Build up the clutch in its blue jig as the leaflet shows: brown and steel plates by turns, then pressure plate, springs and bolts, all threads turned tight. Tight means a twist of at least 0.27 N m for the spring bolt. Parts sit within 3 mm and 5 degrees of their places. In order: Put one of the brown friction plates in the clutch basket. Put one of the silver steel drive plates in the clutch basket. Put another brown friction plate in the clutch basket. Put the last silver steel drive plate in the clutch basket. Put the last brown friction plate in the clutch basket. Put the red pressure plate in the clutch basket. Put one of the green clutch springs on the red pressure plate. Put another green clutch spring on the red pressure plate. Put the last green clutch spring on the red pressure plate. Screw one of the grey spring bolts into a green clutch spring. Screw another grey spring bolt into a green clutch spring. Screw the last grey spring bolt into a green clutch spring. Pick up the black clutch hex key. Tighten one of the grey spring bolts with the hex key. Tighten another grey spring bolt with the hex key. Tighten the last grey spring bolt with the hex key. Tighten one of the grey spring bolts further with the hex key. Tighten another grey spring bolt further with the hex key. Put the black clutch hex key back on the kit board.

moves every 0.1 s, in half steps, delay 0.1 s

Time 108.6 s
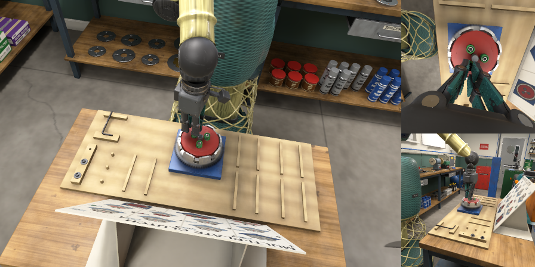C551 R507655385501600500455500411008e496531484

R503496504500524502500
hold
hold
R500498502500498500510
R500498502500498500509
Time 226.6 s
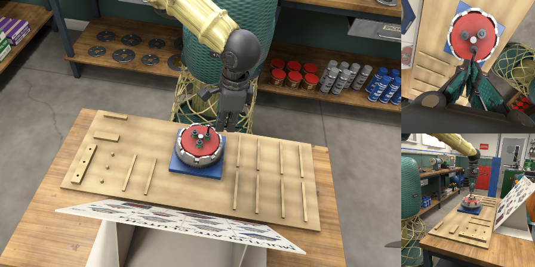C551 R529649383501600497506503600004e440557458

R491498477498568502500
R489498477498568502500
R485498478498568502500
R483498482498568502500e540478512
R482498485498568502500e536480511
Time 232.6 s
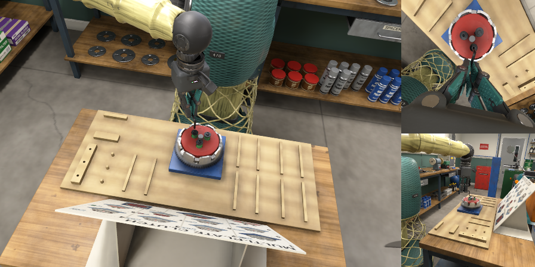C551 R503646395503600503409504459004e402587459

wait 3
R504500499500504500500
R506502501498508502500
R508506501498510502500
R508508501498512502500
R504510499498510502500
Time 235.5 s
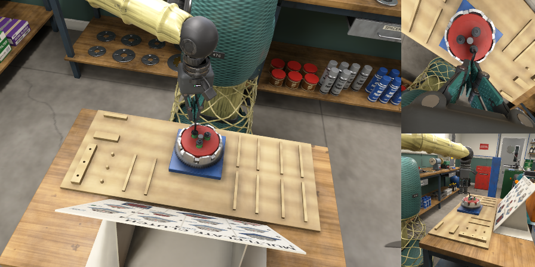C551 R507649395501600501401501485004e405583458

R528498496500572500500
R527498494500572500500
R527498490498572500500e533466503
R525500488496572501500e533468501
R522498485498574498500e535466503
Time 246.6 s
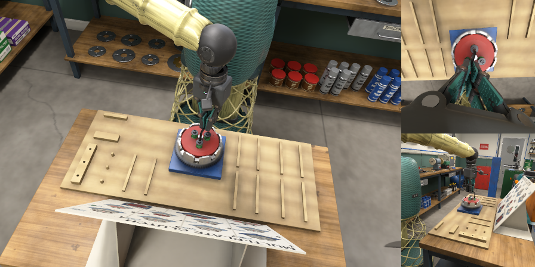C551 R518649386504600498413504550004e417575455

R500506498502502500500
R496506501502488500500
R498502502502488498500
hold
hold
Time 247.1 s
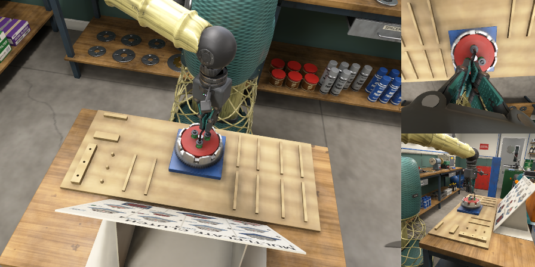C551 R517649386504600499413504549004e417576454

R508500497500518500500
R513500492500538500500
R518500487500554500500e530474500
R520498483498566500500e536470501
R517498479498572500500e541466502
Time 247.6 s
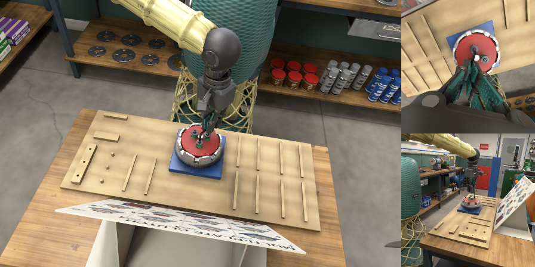C551 R520649384503600498432504573004e421572454

R515498478498572500500e543464504
R511498476498572500500e543464506
R508498475498572500500e545466505
R504498473498572502500e545468505
R500498474498572502500e545468505
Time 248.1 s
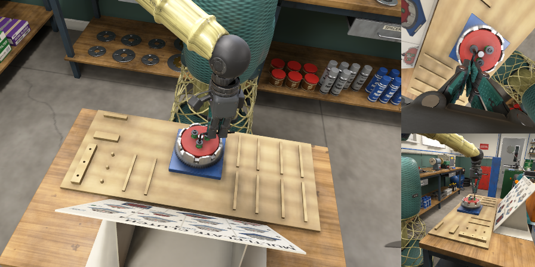C551 R523649377502600497493503600004e433564455

R496498474498572502500e544468508
R492498475498572502500e544470508
R489498477498572502500e544472510
R487498478498572502500e542474510
R483498480498572502500e542474510
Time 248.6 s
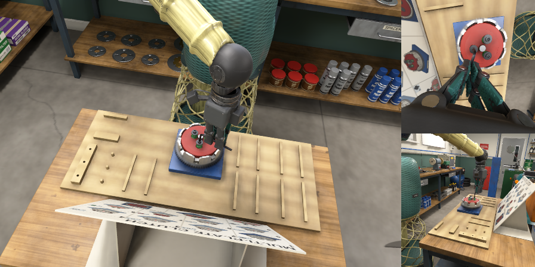C551 R521649370499600497557503582004e444557456

R479498483498572502500e540474512
R478498487499572504500e540476512
R476498489501572504500
R475498494500572502500
R473498496500572502500
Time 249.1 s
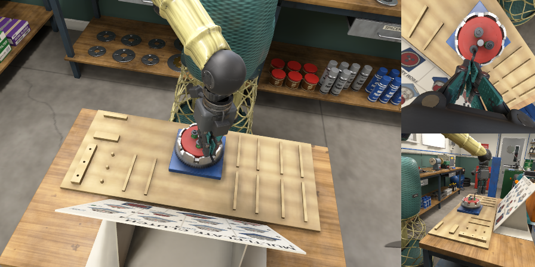C551 R516649366497600498596504528004e454551459

R472498502500572502500e535478515
R474498504500570502500e531480516
R479498507500560502500e528484514
R485498506500546502500
R491498505502532502500
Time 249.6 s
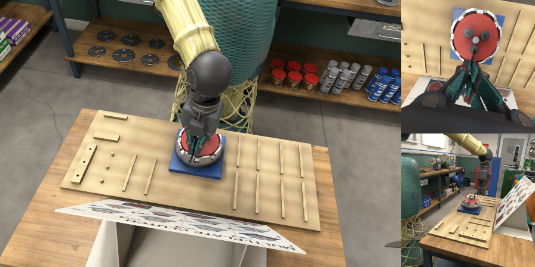C551 R509649366496600500595504468004e461545464

R495498505502522502500
R497498505
R500498502500504500500
hold
hold
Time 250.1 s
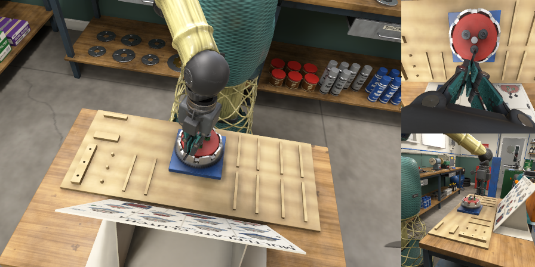C551 R508649366496600501590504456004e464543465

R500498502502506500500
R499498504502512500500
R497498505500514500500
R497498505500514500500
R497500505502514500500
R497500505502514500500
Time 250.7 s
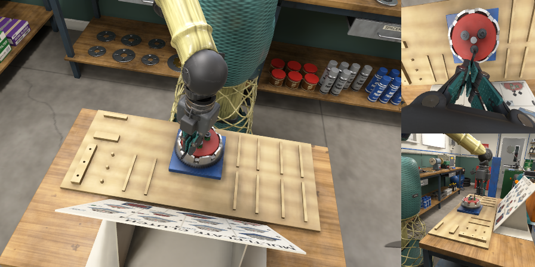C551 R507649367496600501585504448004e466542466

R497498505502516500500
R497498505502514500500
R499498504502514500500
R499498504502514500500
R497498505500514500500
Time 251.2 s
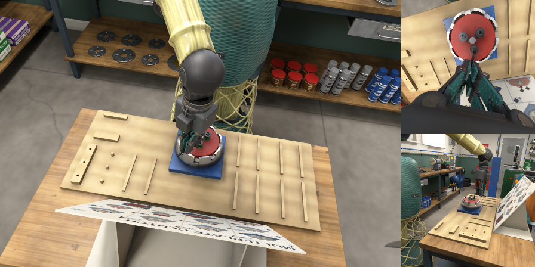C551 R506649367496600502578504438004e468541467

R497498505500514500500e502498502
R497498505502516500500
R497498505502516500500
R499498504500514500500
R499498504500514500500
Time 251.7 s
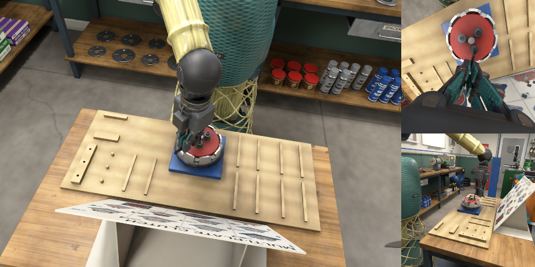C551 R505649368496600502571504430004e469540468

R499498504502514500500
R497498507502516500500
R500500500500498500500
hold
R500500500500500500500
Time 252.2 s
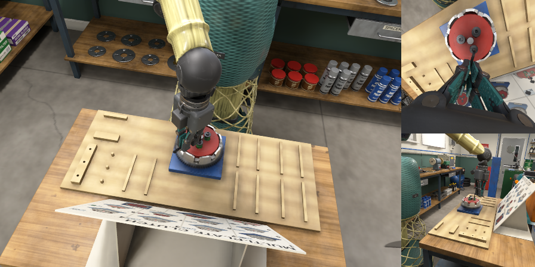C551 R504649369496600502567504426004e470540469

hold
hold
R500500502500504500500
R498500502502506500500
hold
R499500504502508500500
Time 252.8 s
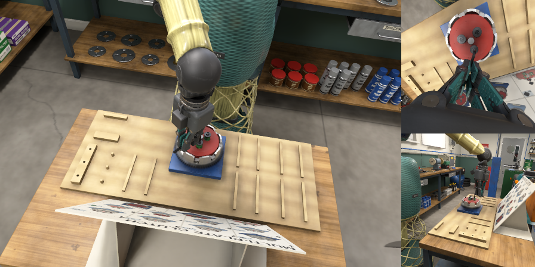C551 R504649369497600502568504427004e470540469

hold
hold
R504500499502488500500
R507500495502474502500
R507498495500478500500
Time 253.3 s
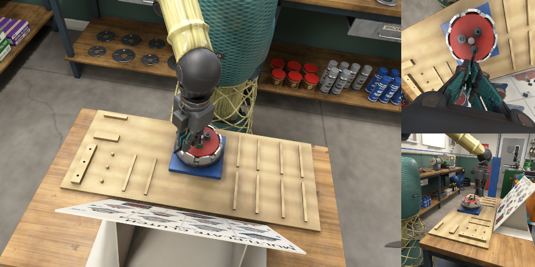C551 R505649368496600502572504430004e470540469

R504496497
R500490500
R502484500500496500500
R510486499502476500500
R520494497502452500500e474514486
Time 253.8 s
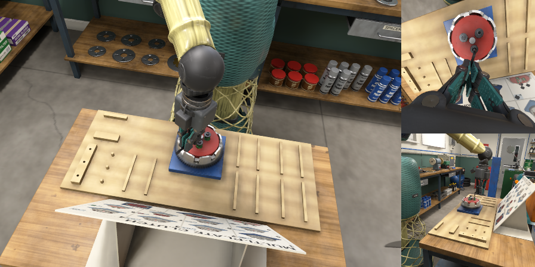C551 R506647368496600502578504438004e468540468

R532500495500424500500e463522479
R542500498500402500500e456526476
R550498507500392500500e452528475
R551498515502390500500e450528477
R548500523502390498500e451530481
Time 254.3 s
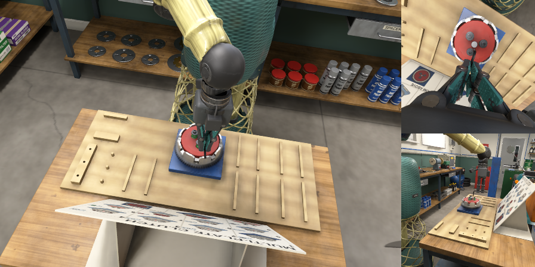C551 R516646368495600498599505514004e459546463

R545502530502390498500e447532484
R538500537500390498500e443532484
R533498544502390500500e441532486
R525498547502390500500e439536487
R519500548502390500500e438540489
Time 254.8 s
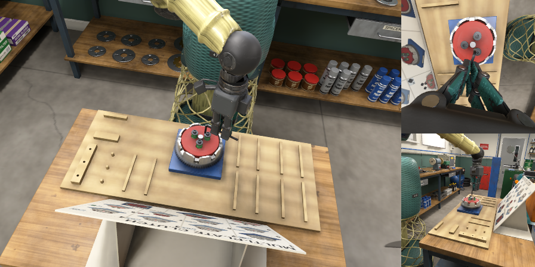C551 R526646378498600495538505592004e445554459

R510500551502390500500e434544490
R501500550502394500500e436546491
R496500539502412500500e447540494
R496500527504436499500e463532493
R498500512502466500500
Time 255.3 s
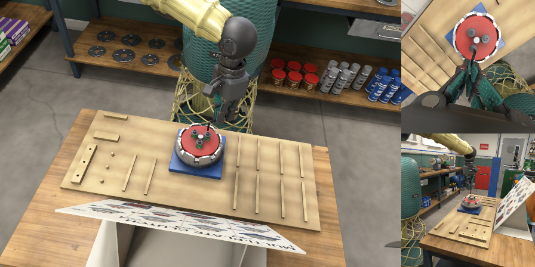C551 R527646390502600496450505586004e428565457

hold
hold
hold
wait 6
R500502500
R499506496500502500500
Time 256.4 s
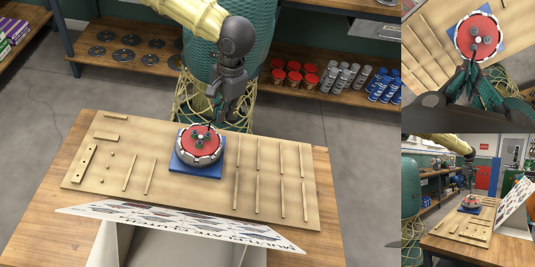C551 R527646391503600496442505581004e426567456

R499510496
R499510496502502500500
R500510498
R502506500
R502504502
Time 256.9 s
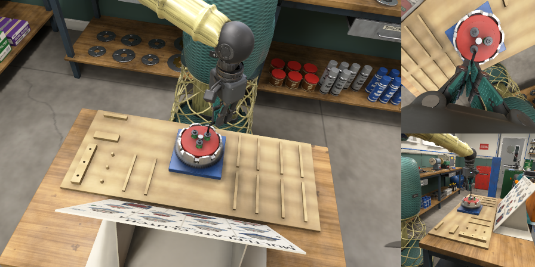C551 R527649390503600497443504582004e426568455

hold
hold
hold
R503500495500518500500
R508500489500538500500
R509500480500554500500e531476504
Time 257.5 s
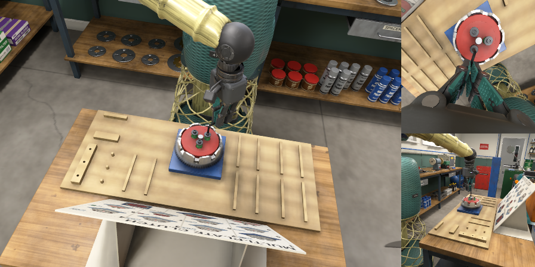C551 R527649389503600497447504585004e427567455

R509498476498566500500e535472505
R506498475498572500500e539468506
R502498473498572500500e544466510
R498498474498570500500e544468512
R496498474498570502500e544470512
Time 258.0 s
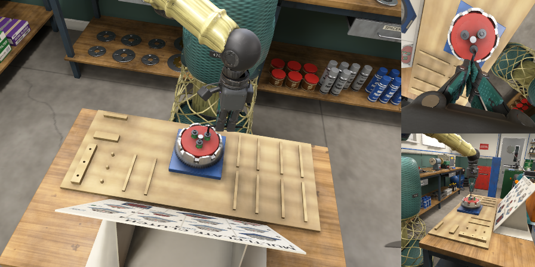C551 R529649383501600496504503600004e437560456

R492500475498570502500e544470512
R488498475498570502500e544470512
R485498478498572502500e540472512
R483498480498572502500e541474514
R479498483498570502500e541474516
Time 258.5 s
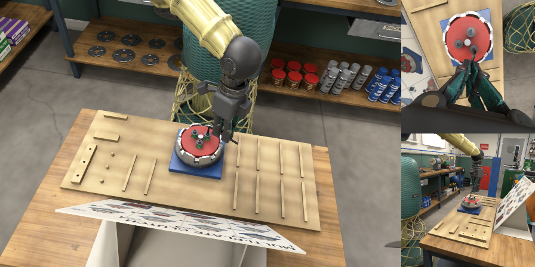C551 R526649376499600497565503576004e448552459

R478498487498570502500e539474517
R476498489498570502500e539474517
R475498492500570502500e539476517
R475498496500570502500e539478517
R474498500500572502500e537478519
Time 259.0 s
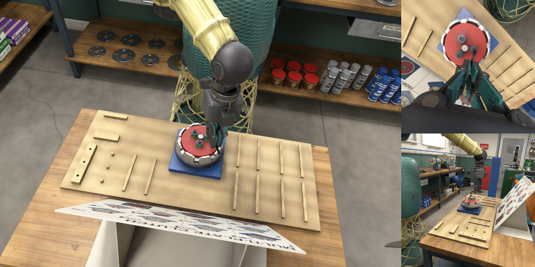C551 R520649373497600498598504519004e458546463

R474498504498572502500e538476523
R475498508500570502500e538478523
R475498510500570502500e540478522
R478498513500568502500e540478522
R482498513500558502500e535482521
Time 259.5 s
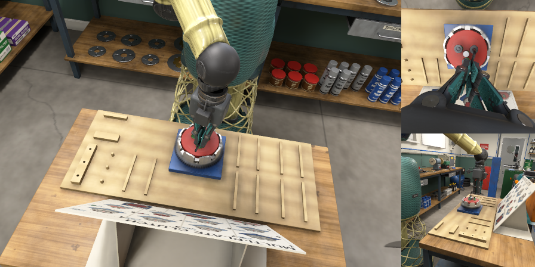C551 R513649373496600501589504455004e467540469

R488498512500544502500e531488516
R493498509500532502500e522492511
R495498507500522502500
hold
R500500500502504500500
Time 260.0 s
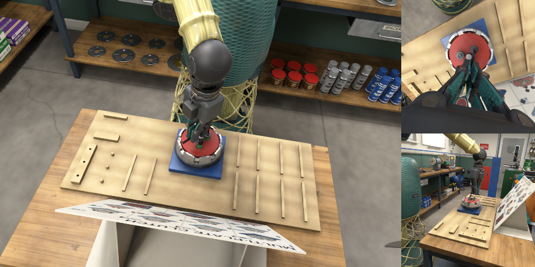C551 R510649376496600502566504425004e473537474

hold
hold
R500498502500508500500
R499498504500512500500
R499498504500514500500
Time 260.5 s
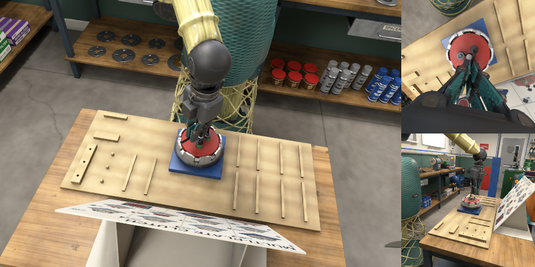C551 R510649376497600503563505423004e473537473

R499498504500516500500
R499498504500514500500
R499498504500514500500
R499498504500516500500
R499498504500516500500
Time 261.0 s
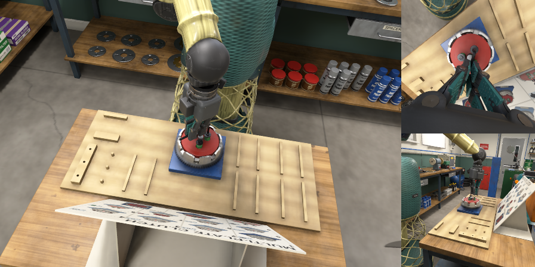C551 R509649377497600503554504416004e476536475

R499498504500514500500
R499498504500514502500
R499498504500514502500
R499498504500516500500
R499500504500516500500
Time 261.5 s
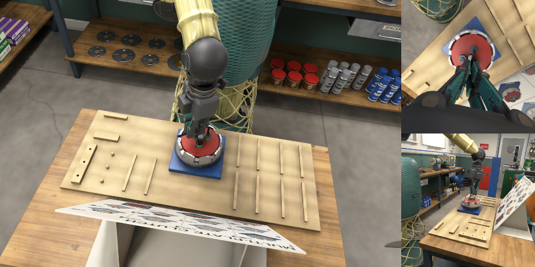C551 R508649378497600503543504410004e479535477

R499498504500514500500
R499498504500514500500
R499498504500516500500
R499498506500516500500
R499498504500514502500
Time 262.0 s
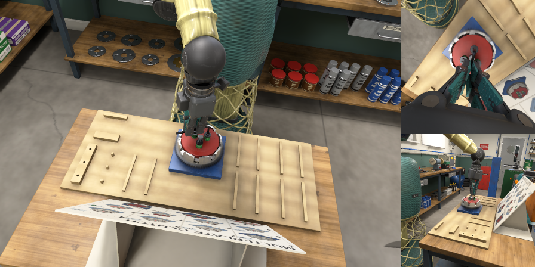C551 R508649380498600504532504405004e481534478

R499498504502516502500e507498503
R499498506500516500500
R499498506500516500500
R499498506500516500500
R501498504500514502500
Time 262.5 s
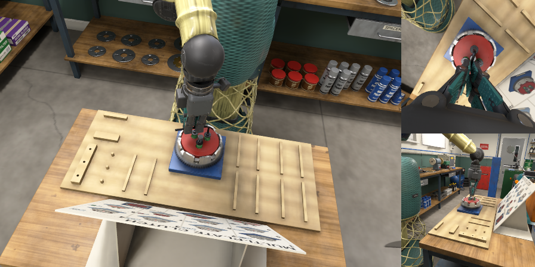C551 R507649381498600504520504402004e483533480

R501498504500514500500
R501498506500514500500
R501498506500516500500
R501498506500516500500
R501498506500516500500
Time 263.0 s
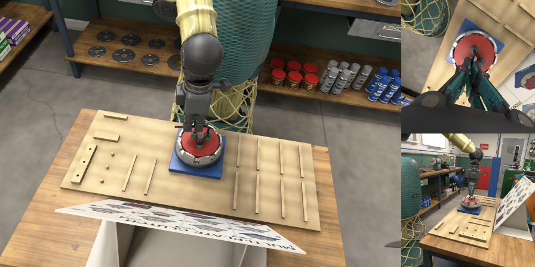C551 R507649382499600504508504400004e486532481

R501498506502516500500
R500500500500498500500
hold
hold
hold
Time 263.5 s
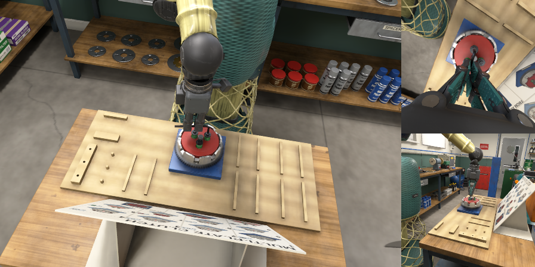C551 R507649382499600504506504400004e486532481

hold
R500500502500506500500
R501500504502508500500
R501500506502508502500
R501500506502508502500
hold
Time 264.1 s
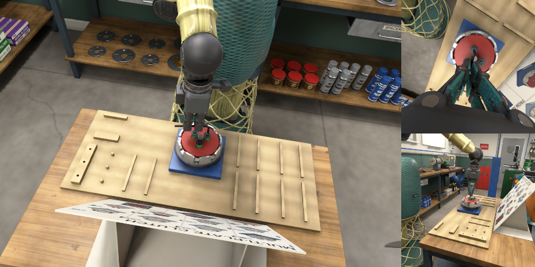C551 R507649382499600504505504400004e487532482

hold
R502500498500488500500
R503500492502474500500
R501500492502478500500
R501498496
R500490500
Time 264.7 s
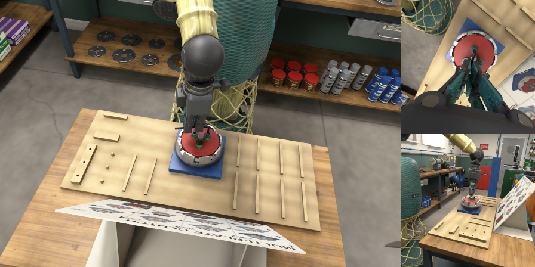C551 R507649381498600505517505402004e485533480

R500482500498500500500
R498486502
R494492503500496500500
R485498506500480498500e462500502
R475502510499460494500e432502502
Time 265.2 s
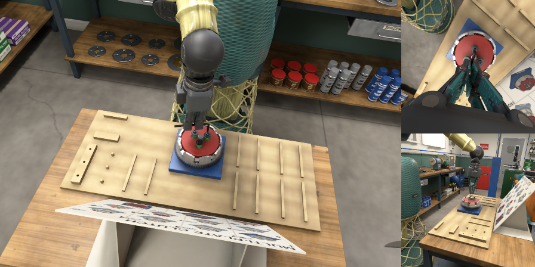C551 R507647381498600504519504402004e484532481

R462510514499432490500e393508502
R454514517496406488500e359518501
R450516517492394489500e343530505
R450516517490394487500e341540507
R452516519488394488500e344552511
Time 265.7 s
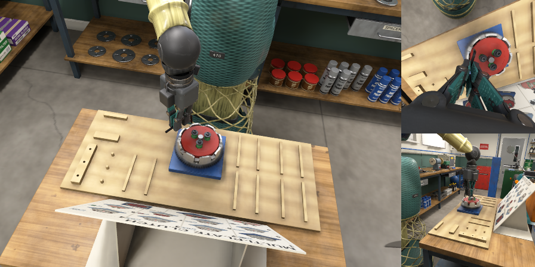C551 R497649385504600501577498436004e454535482

R452518519484392488500e346562514
R450518519482392490500e349574518
R450516519480394491500e355584519
R452516517478394489500e362592524
R452516517474396490500e371598527
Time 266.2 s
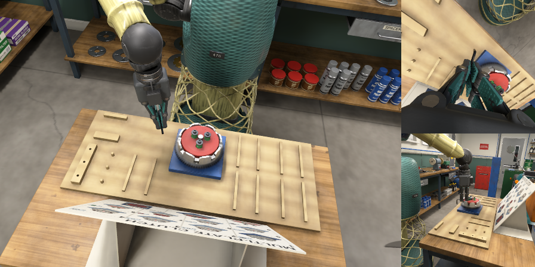C551 R483654390516599495594487531004e413553486

R452518519473398492500e383602529
R454516519471400492500e396602533
R456516519471402492500e408602534
R456514517469404492500e418600534
R458516516467408493500
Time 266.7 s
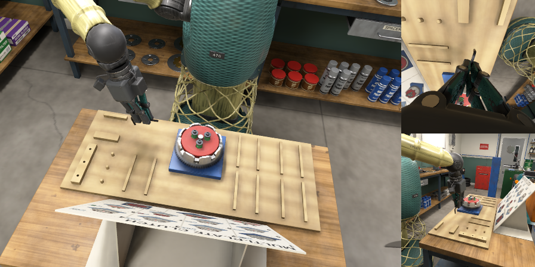C551 R470658395530595491528500596004e382580494

R458516516465410493500
R460514516465412493500
R460512516463416493500
R460514516463418493500e461576534
R460514516461418496500e466572531
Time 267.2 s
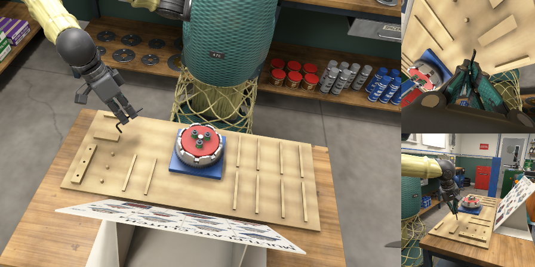C551 R458662399544589491451533581004e367603504

R460514516459418496500
R462516516463430495500
R462518516471448496500
R468520513482468499500
R477522509
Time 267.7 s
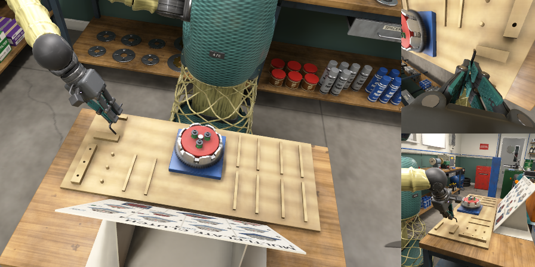C551 R447666404553585493418553520004e360619513

R489518506
R496512503
R498510500
R496508501
R492510501
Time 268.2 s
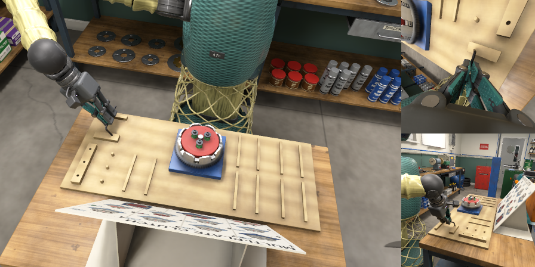C551 R444671405553584493417554513004e358622516

R490512501
R490516501
R492518501
R494516501
R496514501
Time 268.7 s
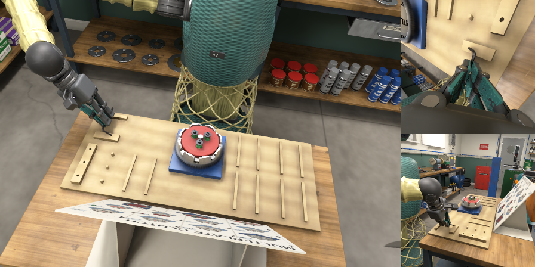C551 R441673405553584492417554513005e358623517

R498512500
R500510500
R502506500
R502502500
hold
